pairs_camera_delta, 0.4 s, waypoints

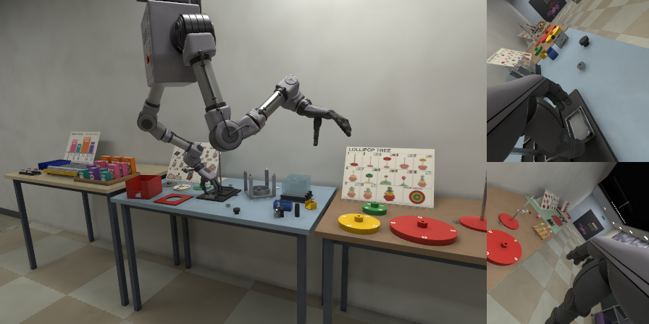R 316 -86 1036, 23 96 -15, 89 -27 -37, 96, tips 15 -12 123, 26 105 124, 5 106 125, -16 106 122, -40 102 103. L -183 167 1640, 14 95 29, -88 -1 47, 62, tips 15 -8 125, 24 -85 126, 5 -85 125, -11 -40 66, -27 -38 59. Base. Camera 524, -4 -98 -20

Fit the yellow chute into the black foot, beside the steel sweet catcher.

R: position x=+0 y=+0 z=+0 thumb thumb_x=+0 thumb_y=+0 thumb_z=+0 | L: position x=+12 y=-5 z=-3 rotation rx=-1.1 ry=-8.1 rz=-1.2 grip=-3 thumb thumb_x=+0 thumb_y=-4 thumb_z=+0 index index_x=+0 index_y=+1 index_z=+0 middle middle_x=+0 middle_y=+2 middle_z=+0 ring ring_x=+0 ring_y=+0 ring_z=+0 little little_x=+0 little_y=+0 little_z=+0 | base forward=+0 left=+0 turn_left=+0.0
